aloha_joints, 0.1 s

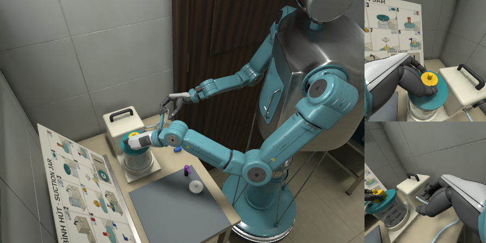R joints 20 10 -40 99 -18 -45 108, 541 -3 921, 47 73 -50, 84 -54 0, 30, tips 15 24 124, 21 70 125, 4 70 126. L joints 32 15 -18 87 16 -52 69, 643 168 945, 40 -62 -67, -83 -55 2, 27, tips 19 -16 124, 17 -71 125, 6 -45 63. Torso joints 355. Base. Camera 419 806 1687, 4 -71 -70, -100 -7 1
[0.560, 0.260, -0.310, 1.515, 0.277, -0.905, 1.205, 0.28, 0.019, -0.016, 0.124, 0.017, -0.071, 0.125, 0.006, -0.045, 0.063, 0.341, 0.174, -0.703, 1.723, -0.310, -0.778, 1.891, 0.31, 0.015, 0.024, 0.124, 0.021, 0.070, 0.125, 0.004, 0.070, 0.126, 0.355, 0.000, 0.000, 0.000]

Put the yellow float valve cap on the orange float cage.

[0.564, 0.255, -0.312, 1.512, 0.272, -0.919, 1.208, 0.29, 0.020, -0.015, 0.124, 0.017, -0.072, 0.125, 0.006, -0.045, 0.063, 0.342, 0.174, -0.703, 1.724, -0.309, -0.779, 1.891, 0.32, 0.015, 0.025, 0.124, 0.021, 0.070, 0.125, 0.004, 0.070, 0.126, 0.355, 0.000, 0.000, 0.000]
